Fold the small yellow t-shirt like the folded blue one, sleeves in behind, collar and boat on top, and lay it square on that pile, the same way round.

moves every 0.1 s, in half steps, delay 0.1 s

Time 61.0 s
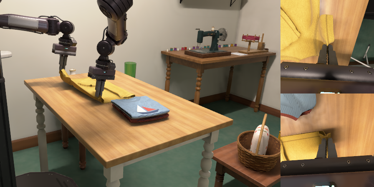C519 R460601528486598489421482442003e482500470 L404587584485598489421482442003e333523550

R511492507493500511500 L533482525494500508500e556518518
R511492507493500511500e509492529 L536486526494500508500e557518528
R509494510494500508500e510490532 L536490526494500508500
R509496510494500508500e506492534 L534494527493500511500
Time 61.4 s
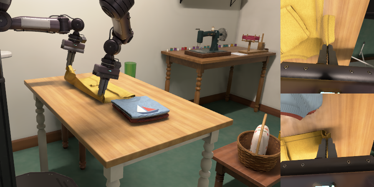C519 R462600529478596484422473443003e483499476 L412583589479596485422474443003e346527553

R511496507492500509500e505492536 L536498526493500511500
R511496509492500509500e506492538 L536500526494500508500
R509498510492500509500e504492539 L533504525494500508500
R509500508492500509500e500494540 L531508526494500508500
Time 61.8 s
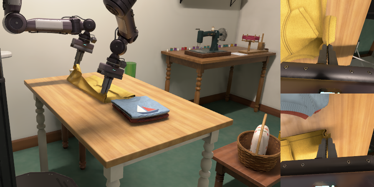C519 R465599532472594479424465445003e484498483 L421582596471594479424465445003e359529560

R508500506494500508500e498494539 L531510524494500508500
R509502508494500508500e496494541 L528514523494500508500
R508504506494500508500e495496544 L526518521494500508500
R506502506494500508500e493496544 L523520518494500506500
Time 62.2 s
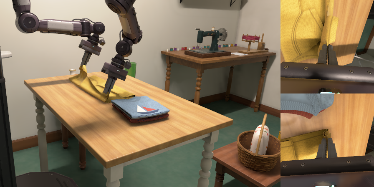C519 R468600534466590474427457447003e484496491 L428585601465590475427457447003e370528568

R506502505494500508500e491496545 L522522516495500506500
R505504503494500508500 L519524515496498508500
R503506503494500508500 L516524512496498508500
R501506502494500508500e482500550 L512524511495500506500
